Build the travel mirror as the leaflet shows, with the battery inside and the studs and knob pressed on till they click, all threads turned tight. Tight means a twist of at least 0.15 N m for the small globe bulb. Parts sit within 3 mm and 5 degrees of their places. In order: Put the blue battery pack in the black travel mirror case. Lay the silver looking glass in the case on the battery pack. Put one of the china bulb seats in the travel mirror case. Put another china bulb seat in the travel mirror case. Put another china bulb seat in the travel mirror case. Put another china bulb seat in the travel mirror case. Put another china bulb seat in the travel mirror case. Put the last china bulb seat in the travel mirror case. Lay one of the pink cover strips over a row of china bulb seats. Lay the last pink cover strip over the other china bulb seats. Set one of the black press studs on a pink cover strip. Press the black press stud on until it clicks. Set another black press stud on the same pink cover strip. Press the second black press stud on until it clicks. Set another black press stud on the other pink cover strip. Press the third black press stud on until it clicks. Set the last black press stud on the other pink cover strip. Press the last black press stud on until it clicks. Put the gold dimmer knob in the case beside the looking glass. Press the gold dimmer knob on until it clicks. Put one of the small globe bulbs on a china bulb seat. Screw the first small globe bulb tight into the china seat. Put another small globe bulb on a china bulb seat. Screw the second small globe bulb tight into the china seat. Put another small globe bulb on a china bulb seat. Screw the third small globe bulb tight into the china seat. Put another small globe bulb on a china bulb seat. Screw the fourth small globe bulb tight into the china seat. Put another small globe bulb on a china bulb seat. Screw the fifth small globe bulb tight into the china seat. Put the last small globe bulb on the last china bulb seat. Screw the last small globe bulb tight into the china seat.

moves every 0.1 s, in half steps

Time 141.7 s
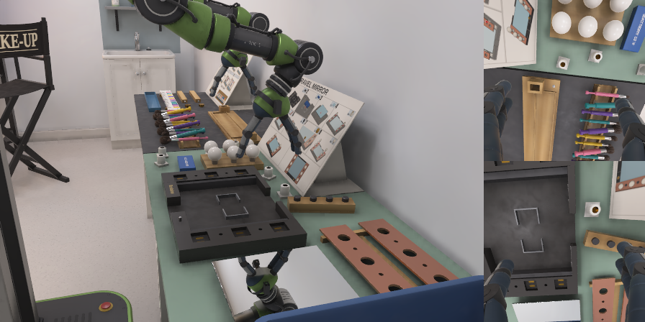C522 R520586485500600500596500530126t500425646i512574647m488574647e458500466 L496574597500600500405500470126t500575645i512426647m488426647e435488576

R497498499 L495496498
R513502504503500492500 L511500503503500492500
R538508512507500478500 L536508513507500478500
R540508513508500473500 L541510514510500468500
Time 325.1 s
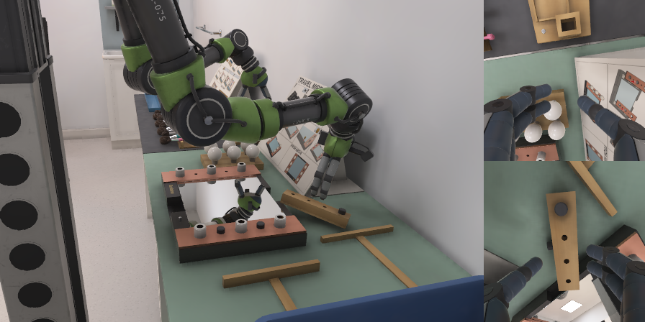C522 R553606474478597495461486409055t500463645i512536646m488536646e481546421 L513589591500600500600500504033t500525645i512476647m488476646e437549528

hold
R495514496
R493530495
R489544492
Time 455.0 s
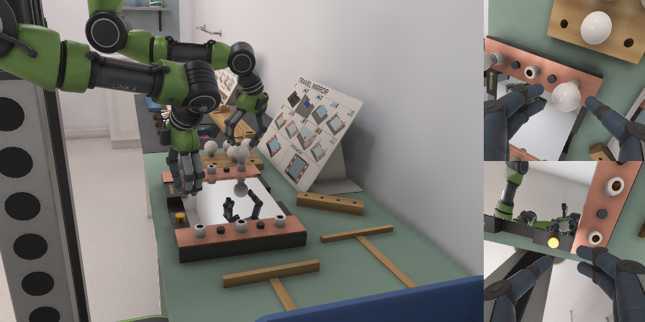C522 R472594447501600500558500419031t500476645i512523646m488523646e411510393 L503595529477597489585526545051t500535645i512466647m488466647e417522522

L477490589499468498500
L473504600499460498500
L475514594500462500500
L479522581500468500500
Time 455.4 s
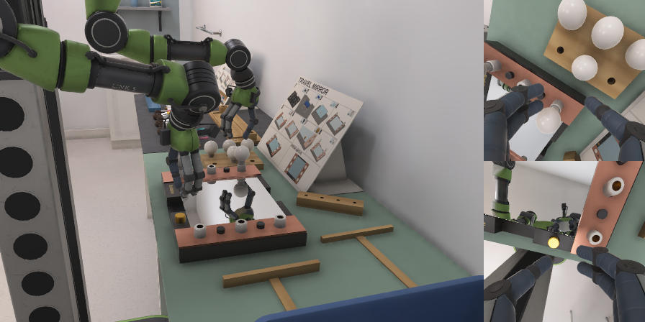C522 R472594447501600500558500419031t500476645i512523646m488523646e411510393 L499595544481597483574526562052t500535645i512466647m488466647e415522520

L484528560500478500500
L489532540
L493526522
L497516511
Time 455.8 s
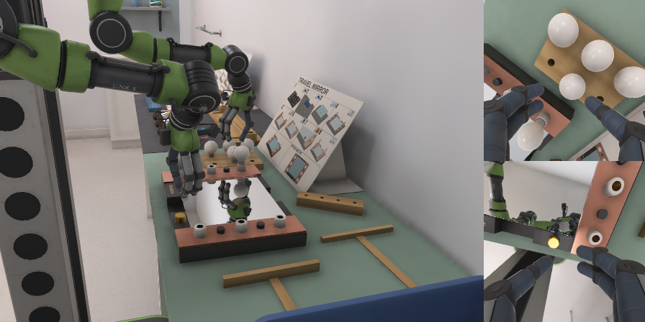C522 R472594447501600500558500419031t500476645i512523646m488523646e411510393 L498600551482597481569526567052t500535645i512466647m488466647e417522520

hold
hold
hold
L501516497
L501534497
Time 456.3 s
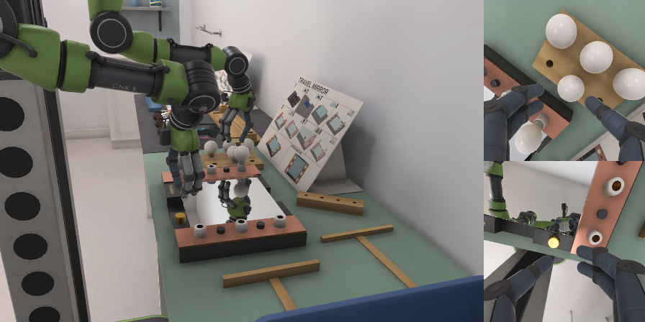C522 R472594447501600500558500419031t500476645i512523646m488523646e411510393 L498601552482597482569526568052t500535645i512466647m488466647e417522520

L502548499501498502500
L500550500
L500542500
L499534498
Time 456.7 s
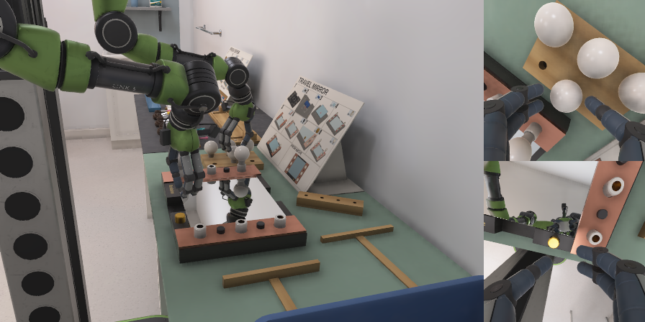C522 R472594447501600500558500419031t500476645i512523646m488523646e411510393 L498609551481596482568526568052t500535645i512466647m488466647e420522522

hold
hold
L497502499
hold
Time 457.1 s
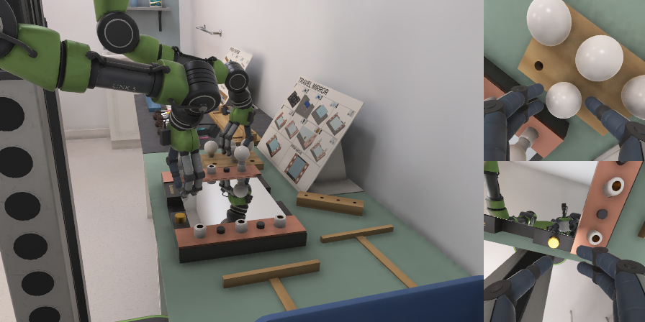C522 R472594447501600500558500419031t500476645i512523646m488523646e411510393 L498612551481597482568526568052t500535645i512466647m488466647e421522522

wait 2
Lt500495500i500505500m500505500
hold
Li500505500m500505500
Lt500495500i500505500m500505500
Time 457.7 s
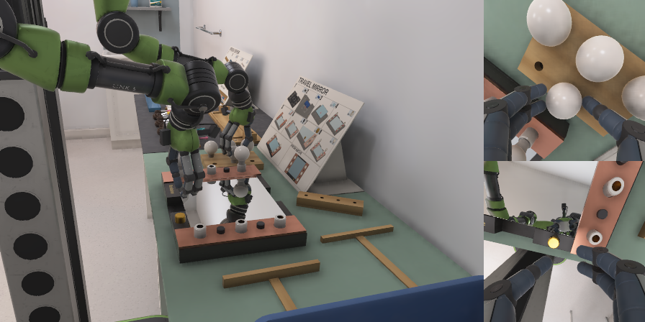C522 R472594447501600500558500419031t500476645i512523646m488523646e411510393 L498612551481597482568526568043t500531645i512470647m488470647e421522522

Li500506500m500505500
Lt500501500m500505500
Lt500498499i500502499m500502499
Lt500493499i500504499m500503499
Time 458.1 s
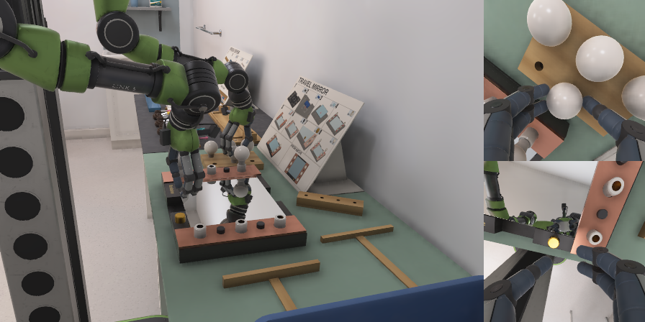C522 R472594447501600500558500419031t500476645i512523646m488523646e411510393 L498612551481597482568526568040t500530645i512473647m488473647e421522522

Lt500488497i500506498m500505498
hold
L500496500i500508498m500508498
L500488500t500491498i500509498
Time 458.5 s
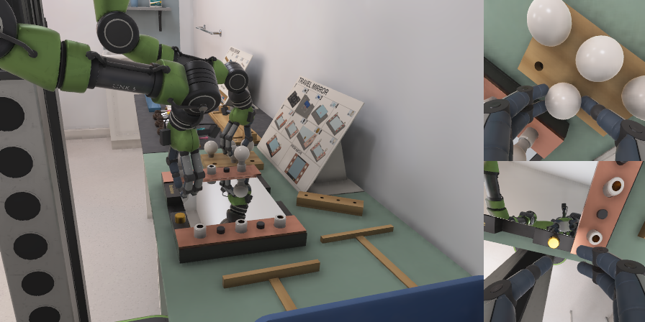C522 R472594447501600500558500419031t500476645i512523646m488523646e411510393 L498612551481597482568526568038t500528645i512472647m488473646e421522522

L500480500
L497472499
L495460491502492499500
L487450480500476500500
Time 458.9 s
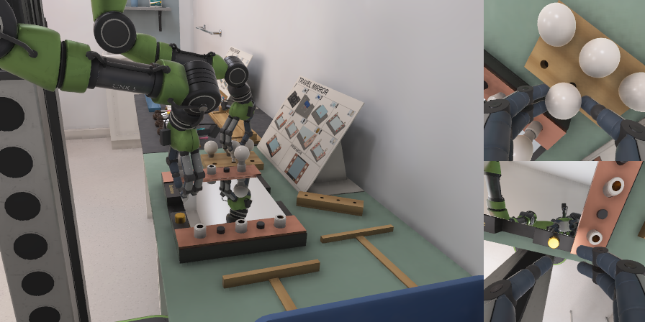C522 R472594447500600500558500419031t500476645i512523646m488523646e411510393 L498607551482597482567526570038t500528645i512473647m488473646e419522521

L479446464500454500500
L470452450500430500500
L468460442500414500500
L468468442499404498500
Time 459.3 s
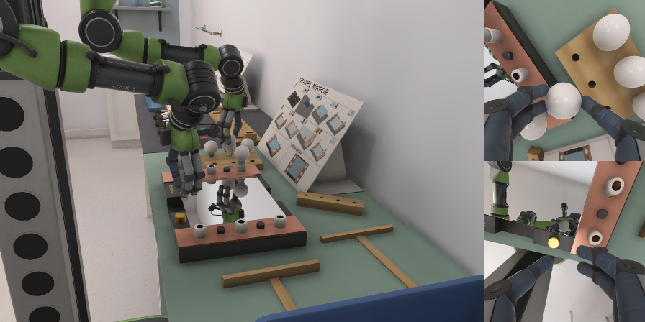C522 R472594447501600500558500419031t500476645i512523646m488523646e411510393 L493599542491597476534526591038t500528645i512473647m488473646e412521519

L469474444497402499500
L469476444498400501500
L468480442498402501500
L466482439498402501500
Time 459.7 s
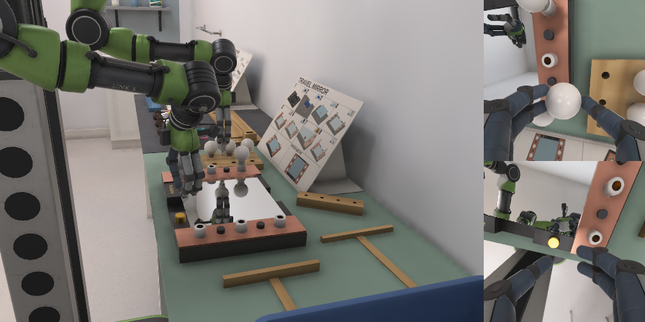C522 R472594447501600500558500419031t500476645i512523646m488523646e411510393 L488595532506597475478526594038t500528645i512473647m488473646e405520520

L464486435498404501500
L462492432498408501500
L468504438498424501500
L473520453498452501500
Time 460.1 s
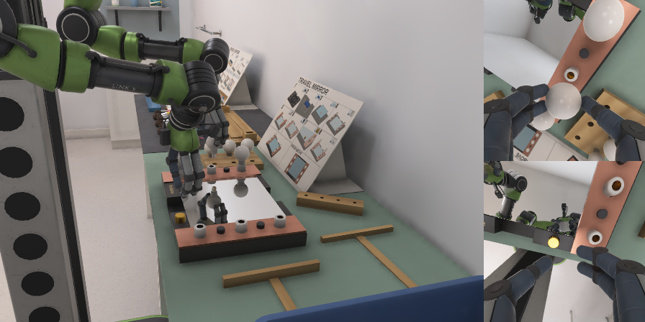C522 R472594447501600500558500419031t500476645i512523646m488523646e411510393 L482594522518596481435526572038t500528645i512473647m488473646e399519522

L485524472498476501500
L493518486
hold
L501502497
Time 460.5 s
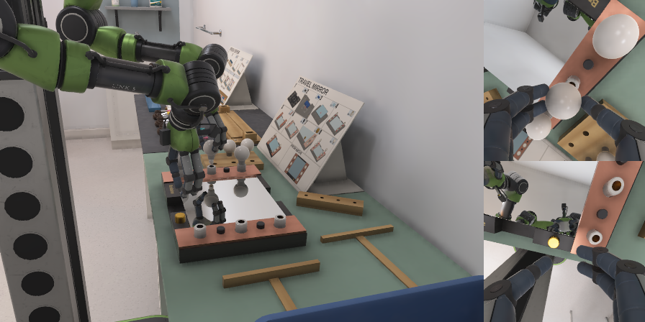C522 R472594447501600500558500419031t500476645i512523646m488523646e411510393 L481597519519596482431526567038t500528645i512473647m488473646e399519523

hold
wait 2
L500502500498500501500
L501504502
L501506502
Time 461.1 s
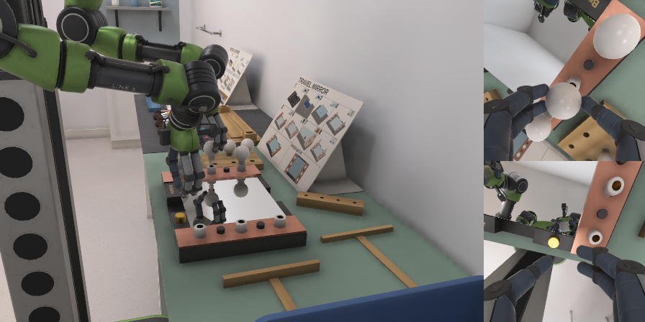C522 R472594447501600500558500419031t500476645i512523646m488523646e411510393 L481597519519596481431527567038t500528645i512473647m488473646e399519523

L501508502
L500510500
L500512500
L499512498
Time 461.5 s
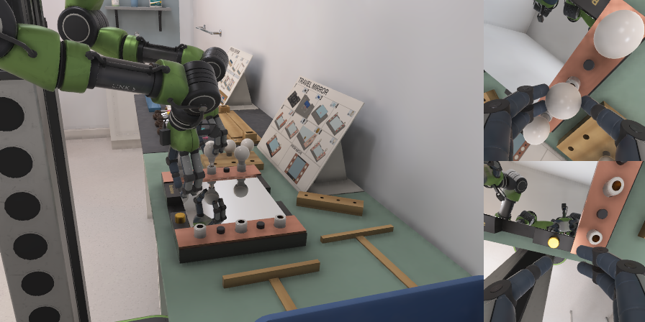C522 R472594447501600500558500419031t500476645i512523646m488523646e411510393 L481599519519596481431527567038t500528645i512473647m488473646e400519523

L500510500
L500510500
L500510500
hold
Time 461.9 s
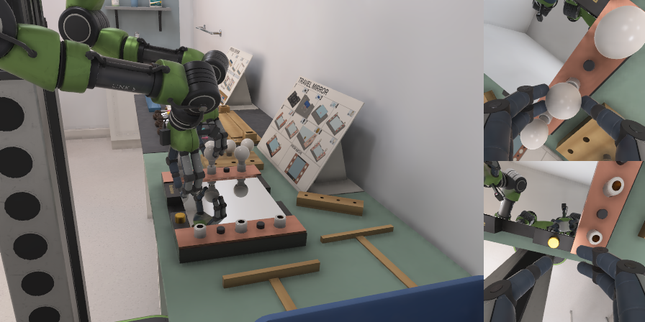C522 R472594447501600500558500419031t500476645i512523646m488523646e411510393 L482601519519596481431527567038t500528645i512473647m488473646e400520523

hold
hold
L498502501500520500500t500489497i500510497m500509498
L501502502500544500500t500488497i500511497m500510498
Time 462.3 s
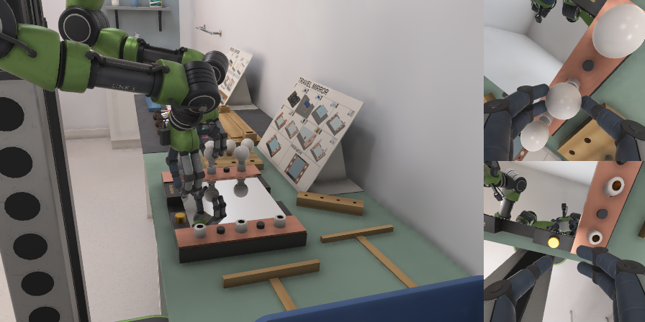C522 R472594447501600500558500419031t500476645i512523646m488523646e411510393 L481601519518596480435527571038t500528645i512473647m488473646e400520523

L503500501500576500500
L503500501500600500500
L503500501500618500500
L505502502500626500500
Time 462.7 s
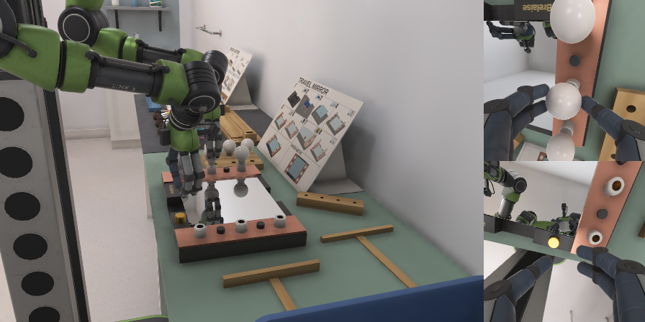C522 R472594447501600500558500419031t500476645i512523646m488523646e411510393 L482601519503596473485527595037t500528645i512473646m488473646e400519523

L504502500502630499500
L504500500501632497500
L504500498499632498500
L504500498499630498500
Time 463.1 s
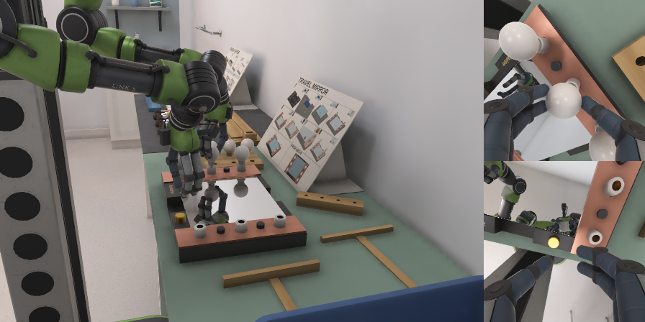C522 R472594447501600500558500419031t500476645i512523646m488523646e411510393 L482601519483596478556528578037t500528645i512473646m488473646e399519523

L503500496499628498500
L501500497501622497500
L501500497501604497500
L500500500499580498500
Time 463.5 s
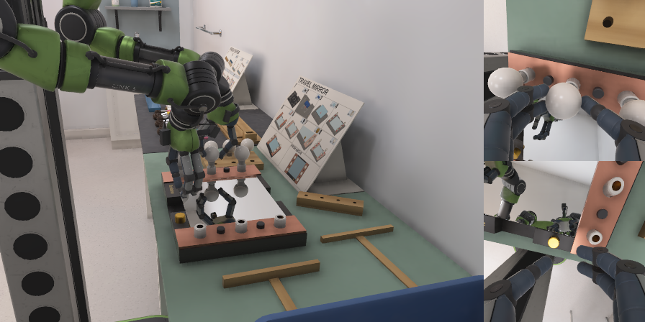C522 R472594447501600500558500419031t500476645i512523646m488523646e411510393 L482601519474596493593527526037t500528645i512473646m488473646e398519523

L500500500499548498500
L500500500500524500500
L500500500500508500500
hold
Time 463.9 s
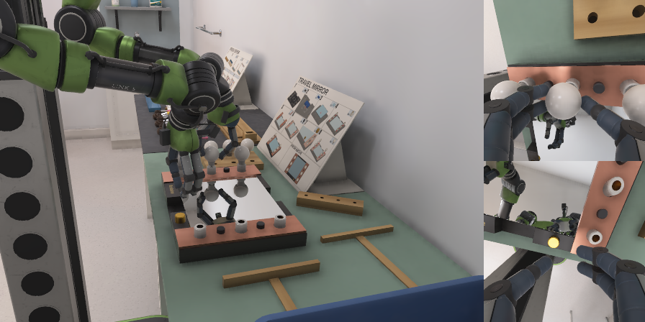C522 R472594447501600500558500419031t500476645i512523646m488523646e411510393 L482601519473596497596527511037t500528645i512473646m488473646e398519523

hold
hold
L501500502500494500500t500494499i500506499m500505499
L501500502500486500500t500499500i500501500m500501500
L501500502500474500500t500502500i500498500m500498500
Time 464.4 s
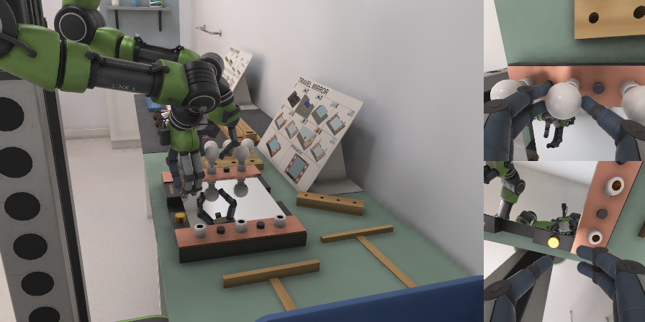C522 R472594447501600500558500419031t500476645i512523646m488523646e411510393 L483601519473596496595527514039t500528645i512472647m488473646e398519523

L499500503500460500500t500503500i500497500m500497500
L497500504500434500500t500503500i500497500m500497500
L497500504500410500500
L497500504500386500500
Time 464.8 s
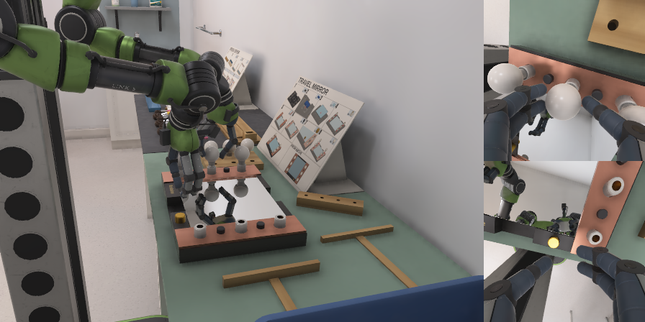C522 R472594447501600500558500419031t500476645i512523646m488523646e411510393 L482601519476596487585527545045t500531645i512469647m488470647e398519523

L496500505500372500500t500501500i500499500m500499500
L496500505503364501500
L496498505503362501500
L496498502503362501500
